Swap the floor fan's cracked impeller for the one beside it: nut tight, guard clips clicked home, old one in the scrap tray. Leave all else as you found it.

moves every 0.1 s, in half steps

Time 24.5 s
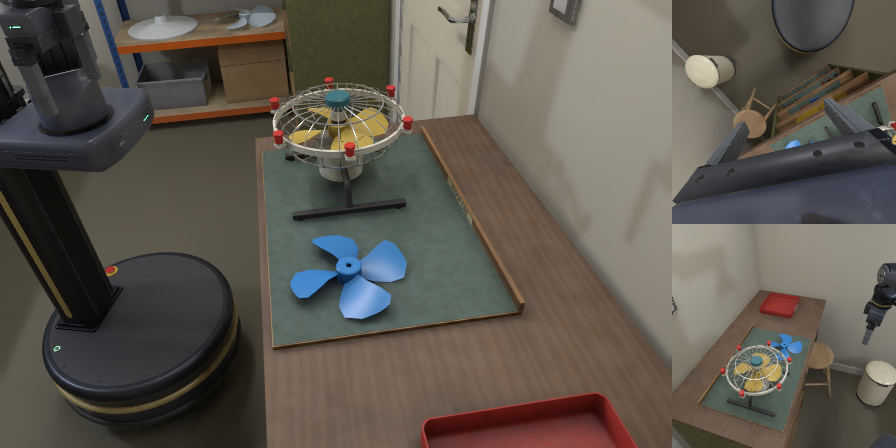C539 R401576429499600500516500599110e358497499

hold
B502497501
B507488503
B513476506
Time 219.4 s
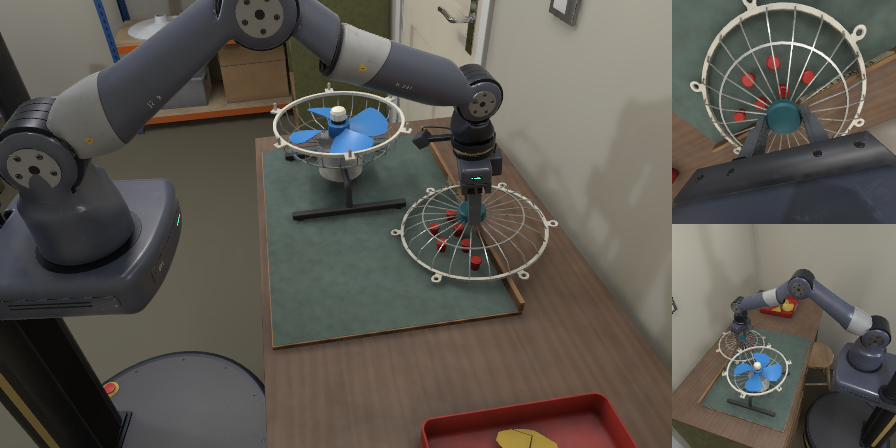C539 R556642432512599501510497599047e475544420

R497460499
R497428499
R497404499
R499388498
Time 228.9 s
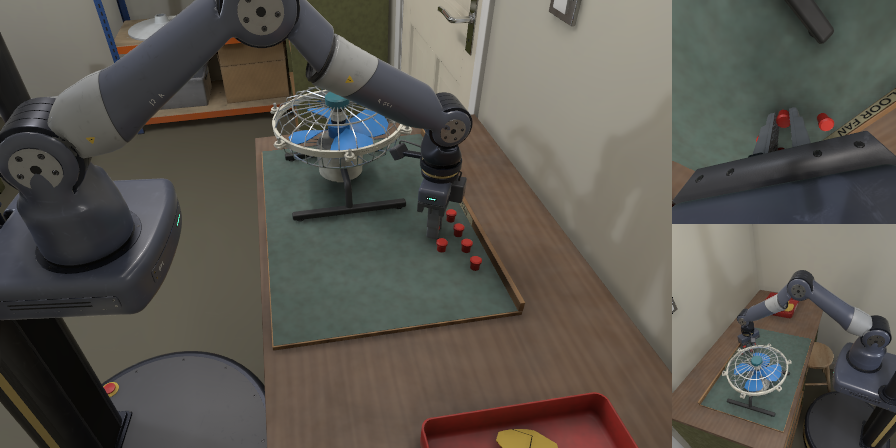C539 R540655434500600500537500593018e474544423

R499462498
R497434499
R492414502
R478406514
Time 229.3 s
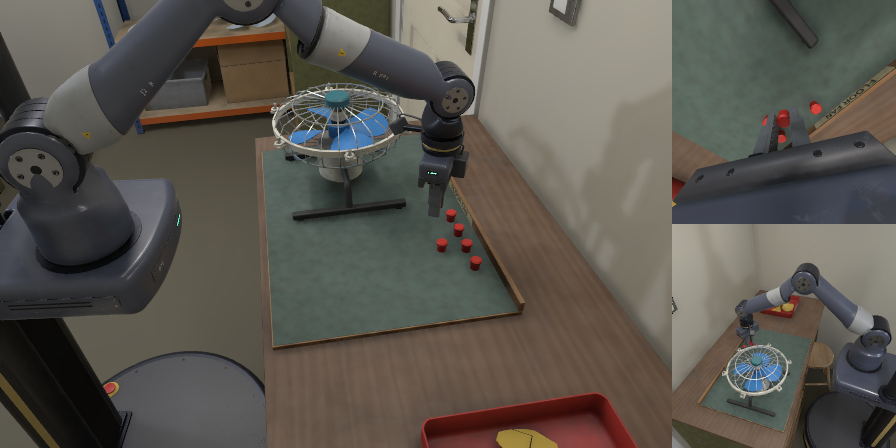C539 R540640435500600500537500593018e470536422

R463410528
R452412536
R446416539
R443420541
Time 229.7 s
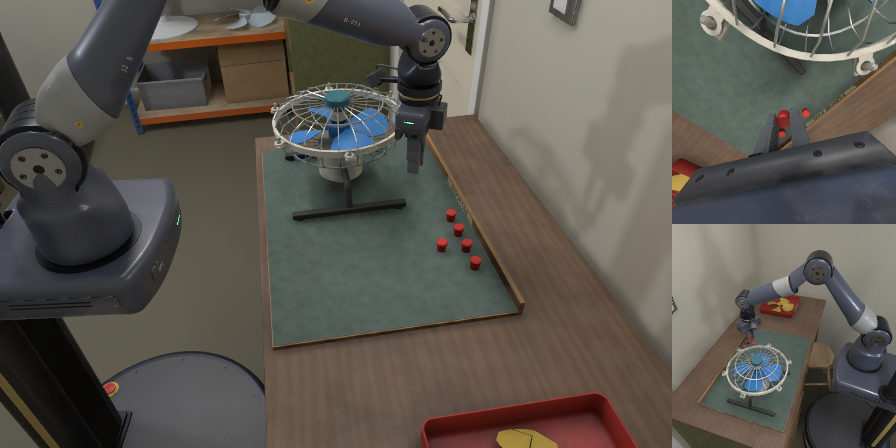C539 R530621443501600500537500593018e459523424

R441426542
R437432547
R433438551
R427450554
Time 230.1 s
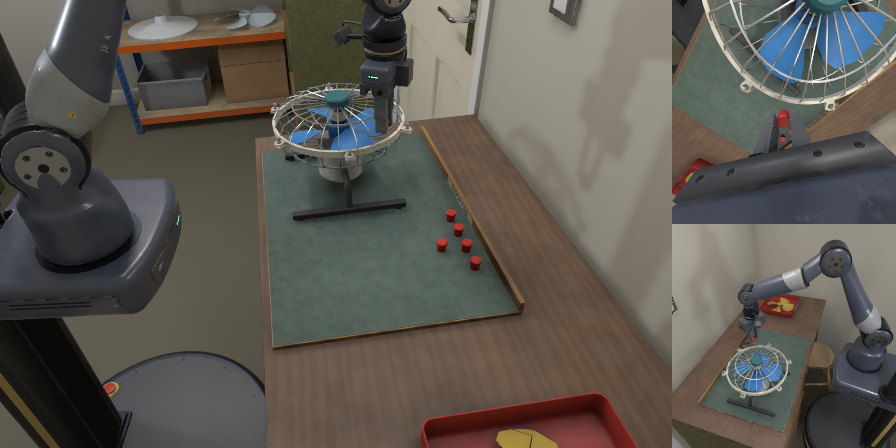C539 R516607454500600499537500593018e445512427

R422458557
R420470561
R418476562
R420484561
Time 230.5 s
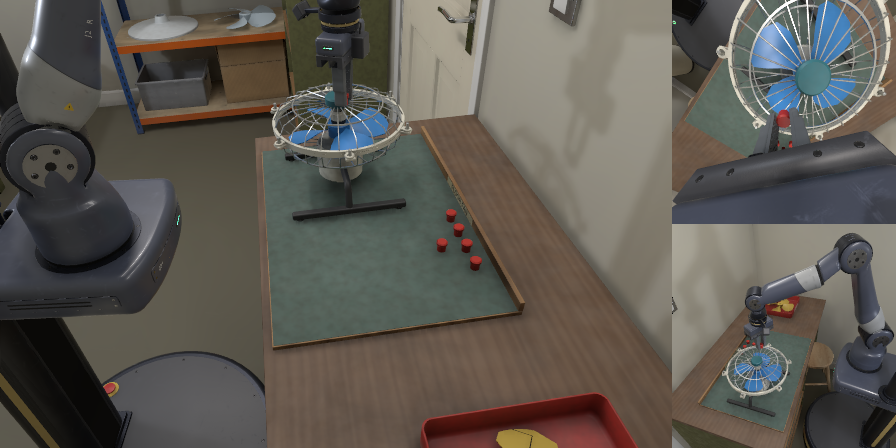C539 R499601467501600499537500593018e433506430

R418490562
R419500564
R420506561
R420514561
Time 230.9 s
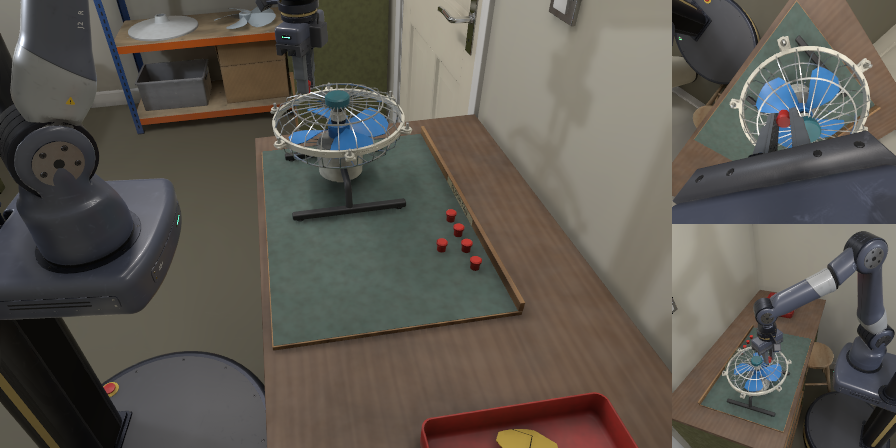C539 R481602481501600499537501593018e424503433

R421520560500500500500
R429522553
R440520545
R459514530
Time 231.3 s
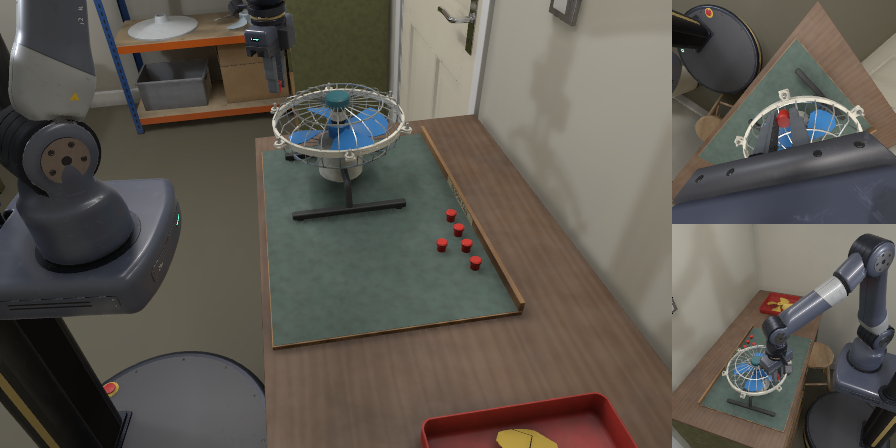C539 R467607492501600499537501593018e419503437

R477510515
R490504506
hold
hold
hold
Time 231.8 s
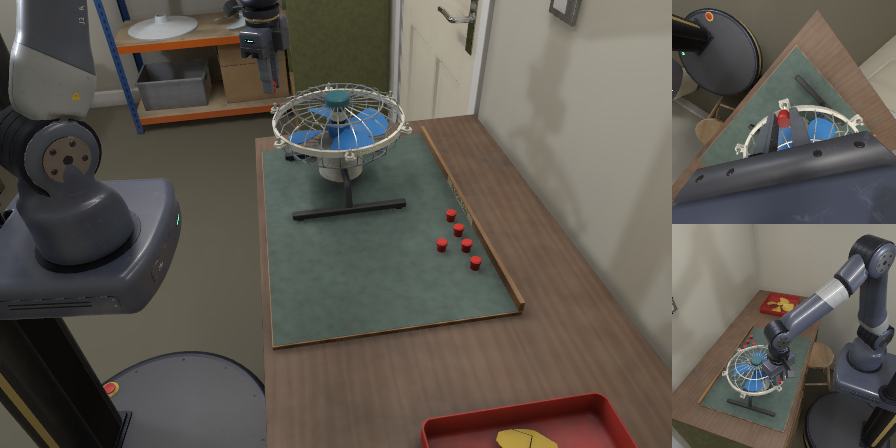C539 R465607494501600499537501593018e419503439

R501512497
R501524497
R501528497
R501526497
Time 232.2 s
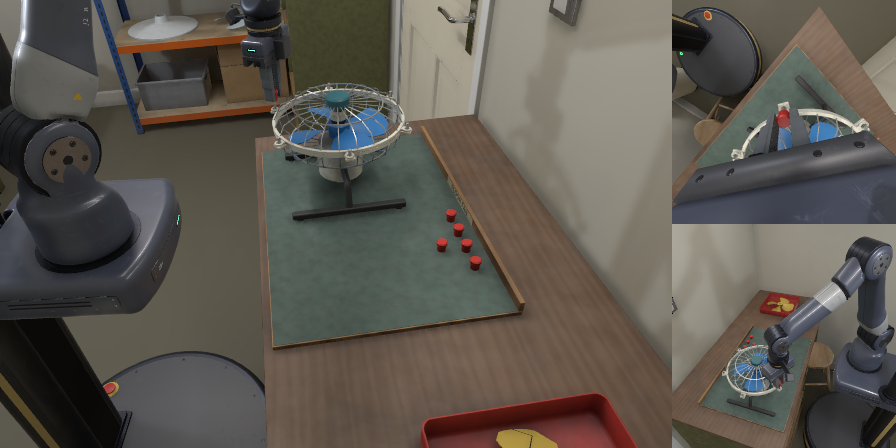C539 R465612494501600499537501593018e420504440

R499524498
R499522498
R499520498
R499520498
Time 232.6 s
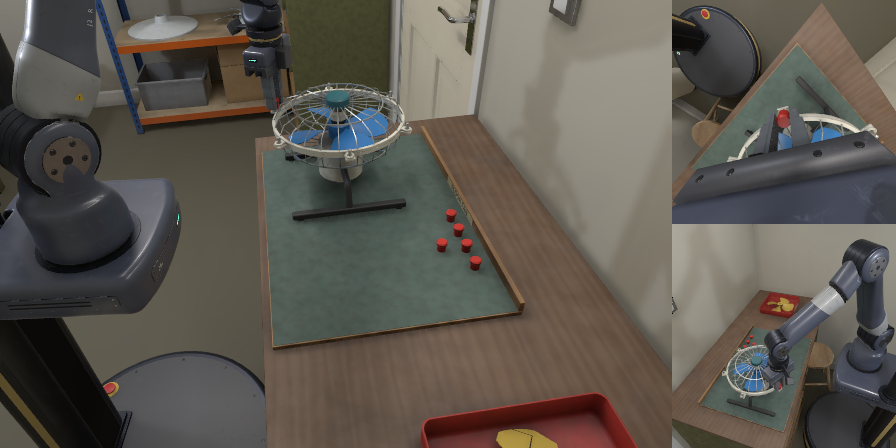C539 R465616494501600499537501593018e422505442

R499520498
R499526498
R499528498
hold
R499528498499500503500
